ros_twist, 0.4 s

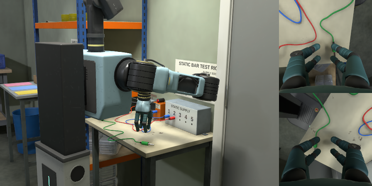R 310 9 888, 1 5 -100, 87 49 4, 26, tips 19 -21 131, 19 21 131, -19 21 131, -19 -21 131. L 401 395 889, -1 -1 -100, -96 26 1, 26, tips 19 21 131, 19 -21 131, -19 -21 131, -19 21 131. Base. Camera -644 -986 1326, 67 72 -20, 73 -68 1

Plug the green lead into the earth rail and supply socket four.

right_twist: {linear: {x: -0.047, y: -0.014, z: -0.047}, angular: {x: -0.02, y: 0.04, z: -0.20}}
right_gripper: {position: 0.026}
right_thumb: {thumb_x: 0.000, thumb_y: 0.000, thumb_z: 0.000}
right_index: {index_x: 0.000, index_y: 0.000, index_z: 0.000}
right_middle: {middle_x: 0.000, middle_y: 0.000, middle_z: 0.000}
right_ring: {ring_x: 0.000, ring_y: 0.000, ring_z: 0.000}
left_twist: {linear: {x: -0.044, y: 0.000, z: -0.048}, angular: {x: -0.03, y: -0.01, z: 0.34}}
left_gripper: {position: 0.026}
left_thumb: {thumb_x: 0.000, thumb_y: 0.000, thumb_z: 0.000}
left_index: {index_x: 0.000, index_y: 0.000, index_z: 0.000}
left_middle: {middle_x: 0.000, middle_y: 0.000, middle_z: 0.000}
left_ring: {ring_x: 0.000, ring_y: 0.000, ring_z: 0.000}
cmd_vel: {linear: {x: 0.000, y: 0.000}, angular: {z: 0.000}}
